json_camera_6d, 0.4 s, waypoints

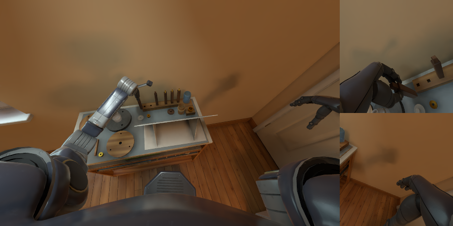R 583 8 500, 0 55 83, 3 -83 55, 96, tips 15 -12 123, 21 106 124, 4 106 125, -13 107 122, -28 104 102. L -211 -102 740, 0 54 84, 34 79 -51, 15, tips 15 -31 124, 24 -61 126, 6 -62 125, -10 -40 58, -21 -40 53. Base. Head 2 57. Camera 763, 0 -55 -84
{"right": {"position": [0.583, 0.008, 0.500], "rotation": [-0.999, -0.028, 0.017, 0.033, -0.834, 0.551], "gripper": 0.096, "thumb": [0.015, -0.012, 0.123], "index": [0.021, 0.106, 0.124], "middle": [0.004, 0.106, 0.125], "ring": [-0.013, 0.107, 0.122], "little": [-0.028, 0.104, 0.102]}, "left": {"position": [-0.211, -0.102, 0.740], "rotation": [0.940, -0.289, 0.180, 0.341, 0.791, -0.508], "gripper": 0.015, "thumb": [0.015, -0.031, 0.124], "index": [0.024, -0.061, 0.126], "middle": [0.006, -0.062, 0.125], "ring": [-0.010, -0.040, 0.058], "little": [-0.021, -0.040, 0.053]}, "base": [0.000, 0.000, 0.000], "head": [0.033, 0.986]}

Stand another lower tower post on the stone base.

{"right": {"position": [0.583, 0.008, 0.501], "rotation": [-0.999, -0.028, 0.018, 0.033, -0.834, 0.551], "gripper": 0.096, "thumb": [0.015, -0.012, 0.123], "index": [0.021, 0.106, 0.124], "middle": [0.004, 0.106, 0.125], "ring": [-0.013, 0.107, 0.122], "little": [-0.028, 0.104, 0.102]}, "left": {"position": [-0.288, -0.045, 0.705], "rotation": [0.846, -0.446, 0.291, 0.533, 0.711, -0.459], "gripper": 0.001, "thumb": [0.017, -0.047, 0.119], "index": [0.023, -0.054, 0.123], "middle": [0.005, -0.055, 0.123], "ring": [-0.010, -0.041, 0.058], "little": [-0.021, -0.041, 0.052]}, "base": [0.000, -0.001, 0.000], "head": [0.033, 0.986]}
